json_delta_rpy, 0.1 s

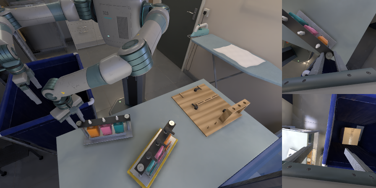R 565 -341 229, 0 0 -100, -70 -71 0, 128. L 636 -35 173, 0 0 -100, 97 -23 0, 37. Base. Camera 865 381 789, -64 -20 -74, -30 95 1

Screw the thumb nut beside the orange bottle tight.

{"left": {"position": {"x": 0.4, "y": -0.6, "z": 0.9}, "rotation": {"roll": 0.0, "pitch": 0.0, "yaw": -2.9}, "grip": 0.17}}
